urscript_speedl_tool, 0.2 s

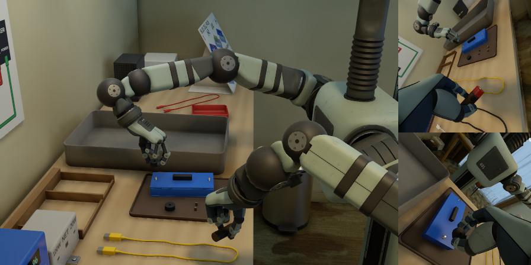R -108 538 1045, 1 100 -1, 97 -1 -26, 18, tips 13 24 104, 20 55 105, 5 55 105, -9 36 47. L 56 519 722, 0 100 0, 67 0 -74, 5, tips 13 -27 104, 13 -52 105, 5 -38 53, -8 -37 47. Base. Camera 630, 0 40 92, 100 -1 0

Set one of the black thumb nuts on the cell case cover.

speedl(in_tool([0.009, -0.004, -0.001, 0.00, 0.04, -0.15]), a=5) # right
rq_move(243) # right
set_thumb([-0.001, -0.005, 0.000]) # right
set_index([0.004, 0.010, 0.000]) # right
set_middle([0.000, 0.000, 0.000]) # right
set_ring([0.000, 0.000, 0.000]) # right
speedl(in_tool([0.000, 0.000, 0.000, 0.00, 0.00, 0.00]), a=5) # left
rq_move(255) # left
set_thumb([0.000, 0.000, 0.000]) # left
set_index([0.000, 0.000, 0.000]) # left
set_middle([0.000, 0.000, 0.000]) # left
set_ring([0.000, 0.000, 0.000]) # left
set_base([0.000, 0.000, 0.00])
